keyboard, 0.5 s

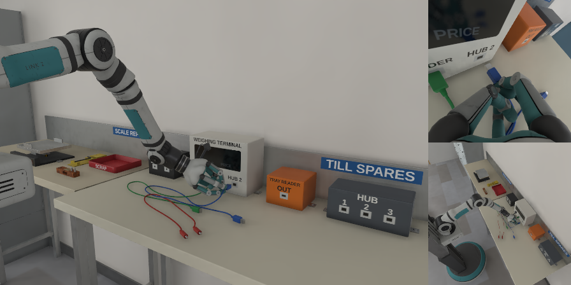R 33 388 1056, 86 51 1, -21 37 -91, 17, tips 0 30 94, -5 1 129, 6 3 140, -10 6 146, 16 6 112. Base. Camera 438, 0 21 98, 100 0 0

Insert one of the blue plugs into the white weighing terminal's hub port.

> d2 f4 w4 x15
